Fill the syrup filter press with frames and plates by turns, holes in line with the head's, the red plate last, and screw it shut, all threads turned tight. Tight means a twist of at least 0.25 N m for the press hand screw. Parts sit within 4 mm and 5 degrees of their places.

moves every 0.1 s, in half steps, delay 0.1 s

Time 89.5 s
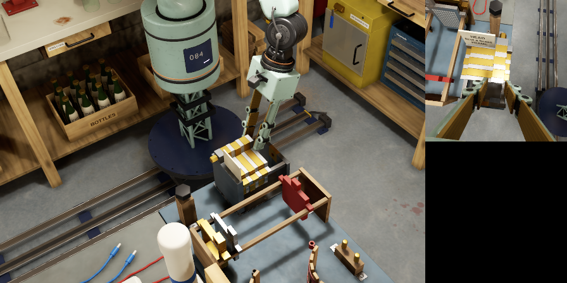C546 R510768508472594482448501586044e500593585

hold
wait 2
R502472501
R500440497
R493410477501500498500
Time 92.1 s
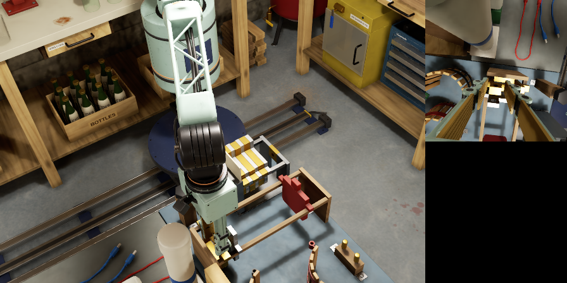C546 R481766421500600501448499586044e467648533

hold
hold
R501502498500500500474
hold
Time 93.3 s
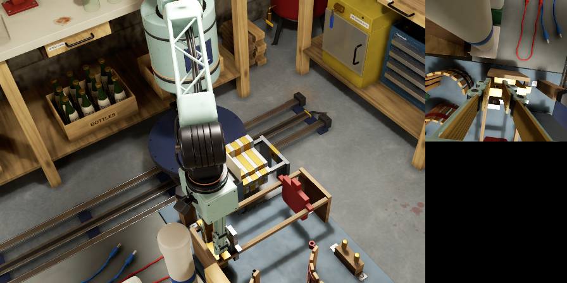C546 R481765421500600500448500586029e467645534

R499360502500498500500
R500356503500496500500
R508372522502478501500
R521402553502446501500
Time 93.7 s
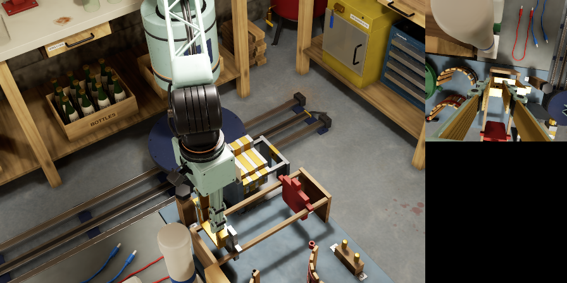C546 R481739422500600499447501585029e466636538

R530436584502422501500
R533460596502412501500
R533482596506410502500
R532494593509410505500
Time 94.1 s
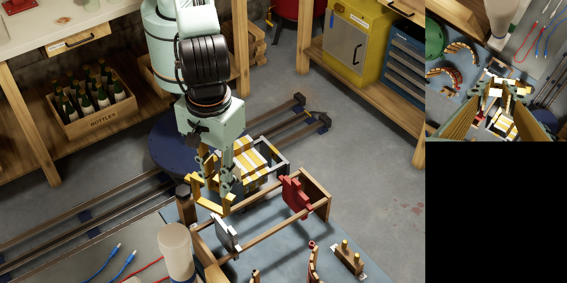C546 R486725435500600496414502550029e469615553

R532494593507410503500
R532492593507410503500
R530490594507410503500
R532492593507410503500
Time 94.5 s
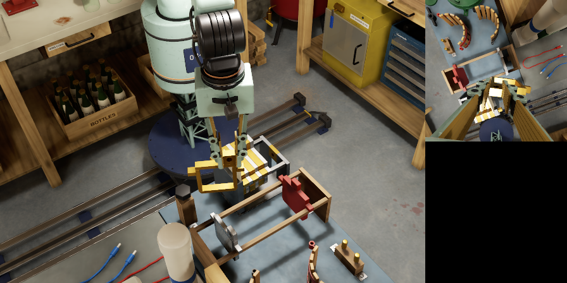C546 R493725454499600496401499488029e472600566

R536492596506408502500
R534490597505406504500
R534490597505406504500
R534490597505406504500
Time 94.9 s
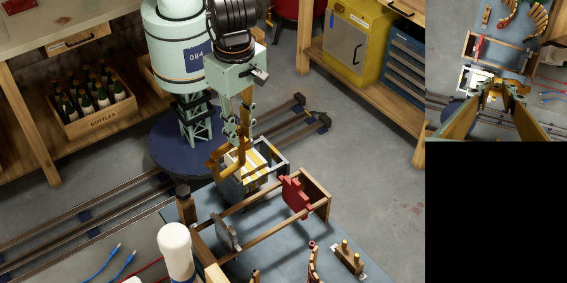C546 R500725474500600496430498429029e474589580

R534492597505406504500
R534492597502406504500
R536496596502406504500
R534500595503406503500
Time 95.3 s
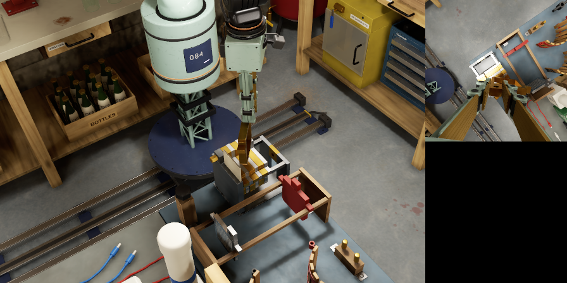C546 R508724493501600496490496401029e476579594

R530532581503420503500
R521572563503438503500
R512588536502464501500
R504572514
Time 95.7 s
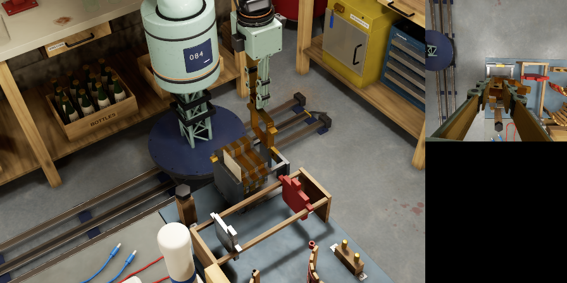C546 R513729509501600497542496409029e479576601

R499538502
hold
hold
hold
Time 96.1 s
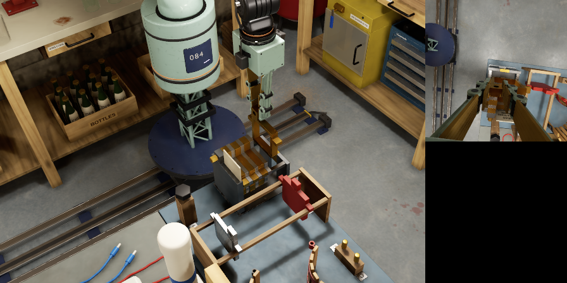C546 R514742512501600499552499414029e482579595

R492512494
R486532489
R488560490
R495574496
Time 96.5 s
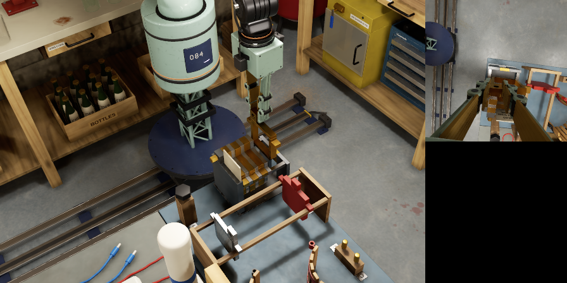C546 R513746511501600498551498414029e482581593

R497572500
R497560500
R496544499
R495538496
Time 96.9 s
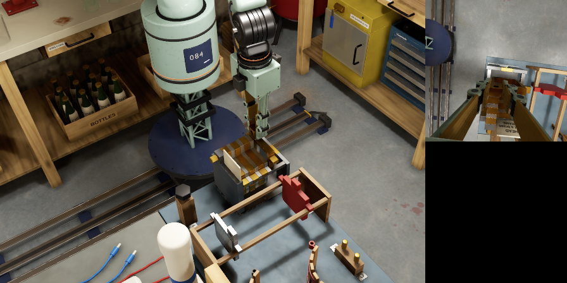C546 R512761510501600498551498414029e484587585

R494524498
R494512498498500499515
hold
R499498502
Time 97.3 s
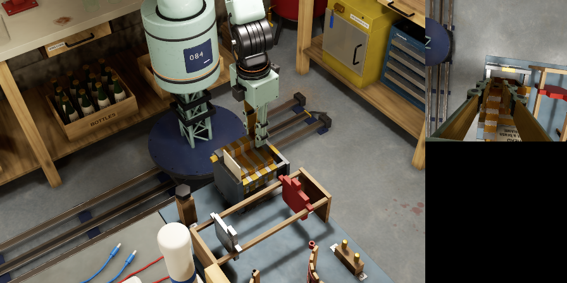C546 R511767509501600498551498414029e485591581

hold
hold
hold
hold
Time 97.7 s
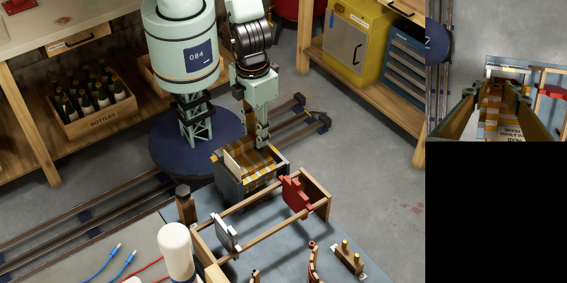C546 R511767510502600498551497414045e485590581

hold
R500472500
R498444496
R494412479
R488408454502500501500
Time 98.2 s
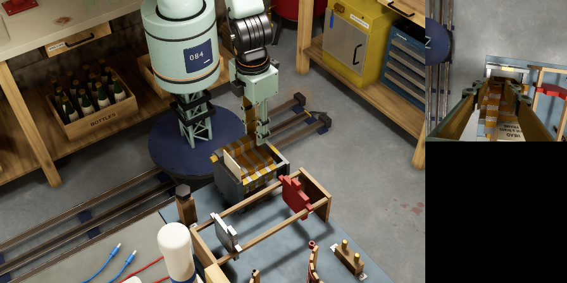C546 R511764509502600498551497414045e483588584

R480432417
R473466390
R470494372
R468496371
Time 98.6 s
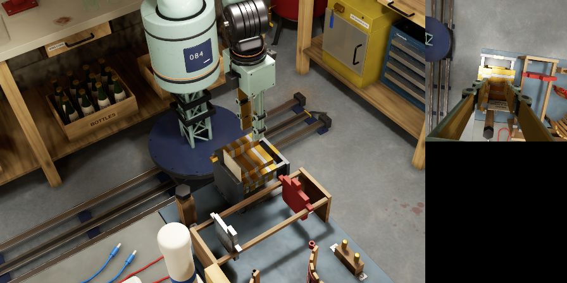C546 R507747495501600498552498414045e479587583

R467496370499500502500
R467500370
R467500370
R465498371
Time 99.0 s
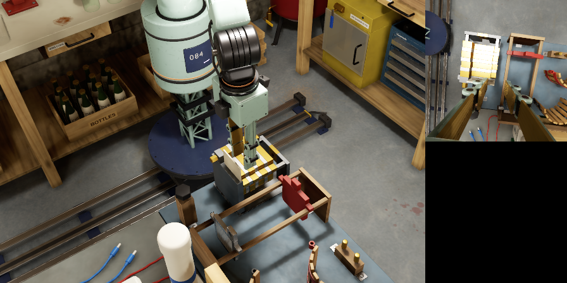C546 R500746469501600501552500414045e476601567

R468500371
R468502371
R470512375
R471530384496500502500
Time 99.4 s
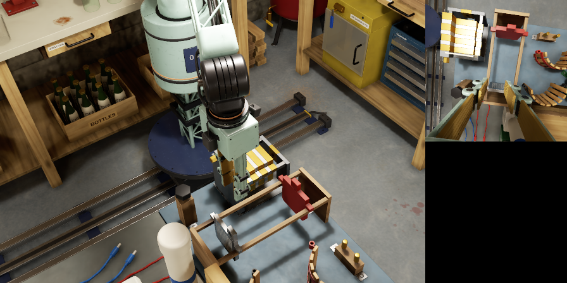C546 R493745444501600501552501414045e473618551

R477570417
R489604453
R497604482
R499578494
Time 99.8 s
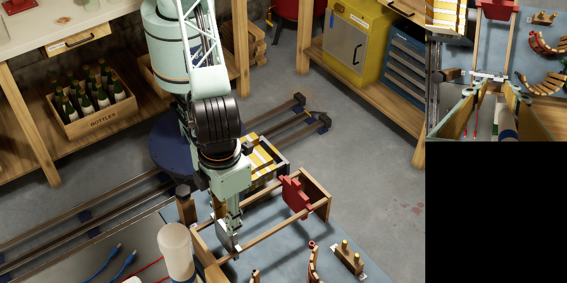C546 R488756427500600502552502414045e471639537

R498542499496500499500
R500516500
hold
hold
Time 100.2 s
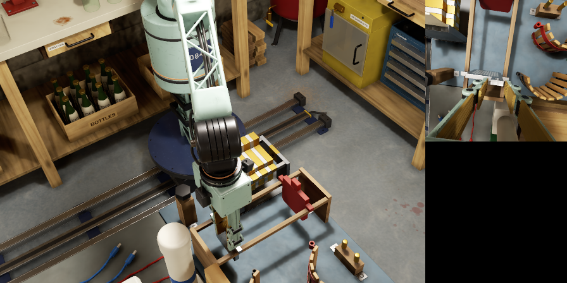C546 R488767426500600500552500414045e471643535

hold
R502502501499500502474
hold
hold
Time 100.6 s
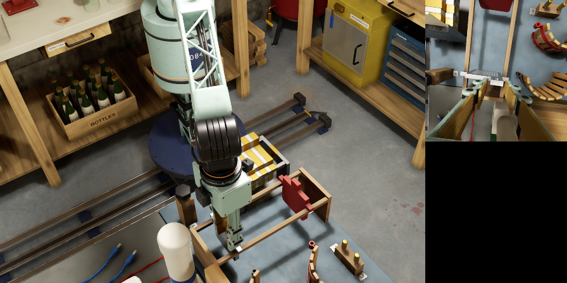C546 R488767426500600500552500414045e472642536

hold
hold
hold
R500494500
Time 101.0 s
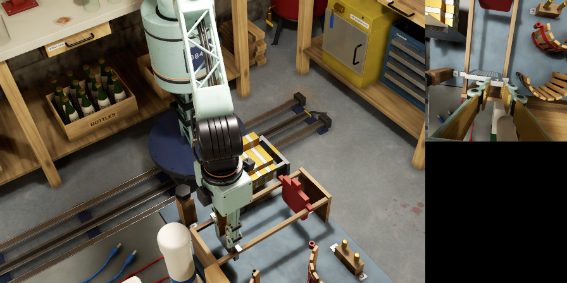C546 R489767426500600499552500414029e472642536

R500472500
R500440500
R500402503500502500500
R504382511501510498500
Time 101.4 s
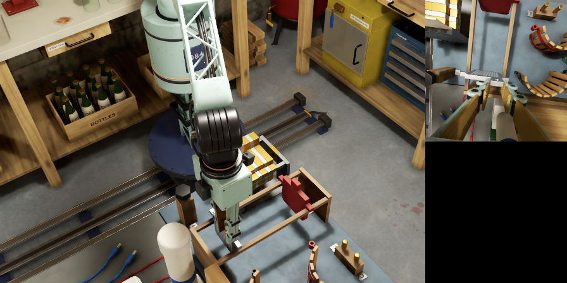C546 R489760426500600499552499414029e472639537

R512390536501536498500
R519414562503564500500
R524446579502578501500
R526466583504580501500
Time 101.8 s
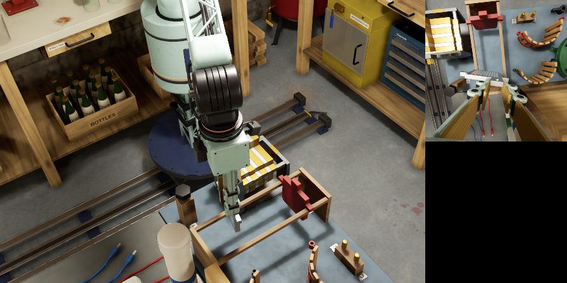C546 R491740434501600498522498403029e471625546

R527480581506580499500
R527484578507580498500
R525482580506578499500
R525480580506578499500
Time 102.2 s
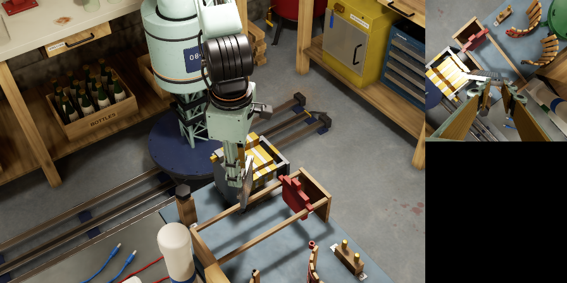C546 R496737449500600497472498404029e474609559

R525482580506580499500
R524482579506580499500
R527482578506580499500
R525482580505580497500
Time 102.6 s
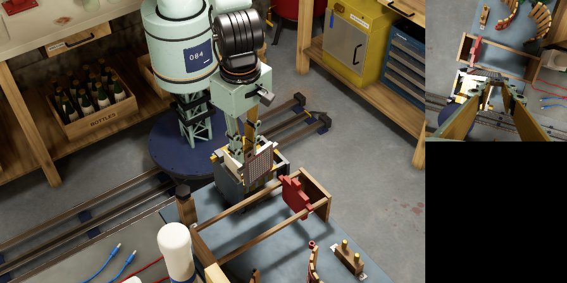C546 R502733467500600498420498440029e476597570

R525482580505578497500
R525482580504578498500
R527482578504580498500
R525482577504580498500
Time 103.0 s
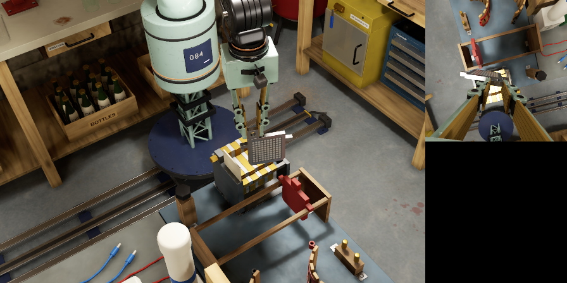C546 R508730483500600498400500492029e478588582

R524482576504578498500
R524482576504576498500
R525486577503576497500
R524488576503576497500
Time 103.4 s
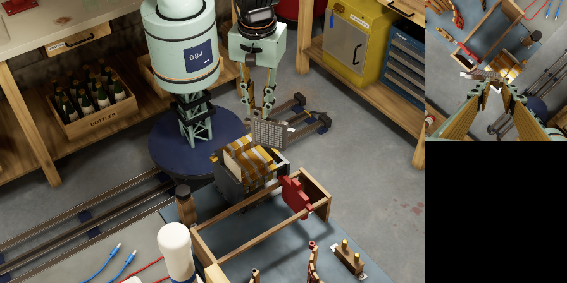C546 R513727499499600498411501546029e480580593

R523510570503572497500
R520548560503562497500
R516580544503546497500
R508578522504524498500
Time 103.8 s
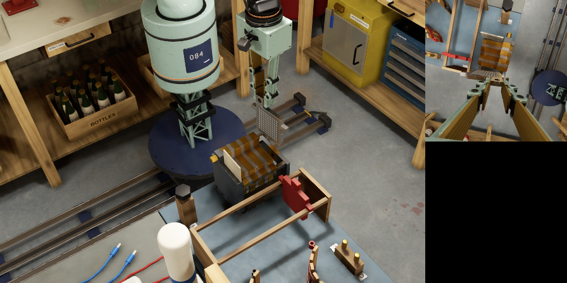C546 R517730511500600497440502580029e481576601

R501554506
R498524499
hold
hold
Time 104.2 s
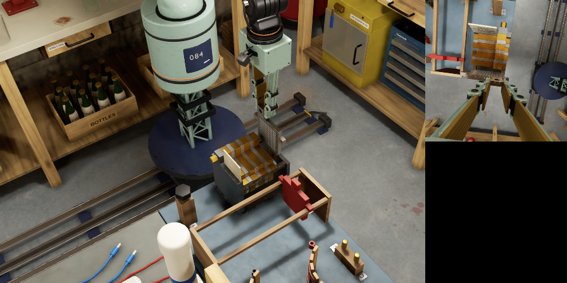C546 R518743514500600500448500586029e484580596

hold
R493514497
R486534491
R486562491
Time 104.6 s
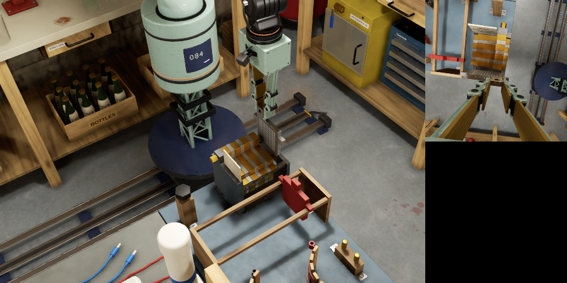C546 R518744514500600499448500586029e484580596

R493576497
R496574499
R496562499
R495548496
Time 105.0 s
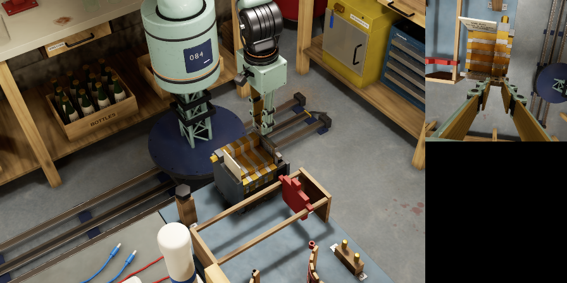C546 R516758513500600500448500586029e486586587

R495542496
R494526498
R496512499498498499515
hold
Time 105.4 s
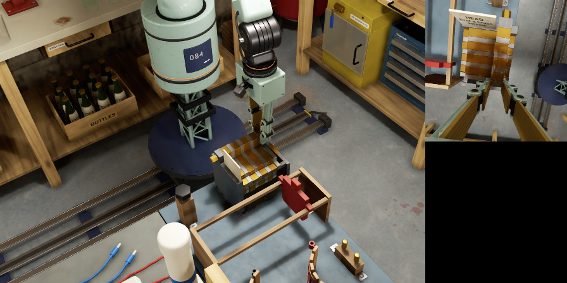C546 R515767512500600500448500585029e488591582

hold
hold
hold
hold
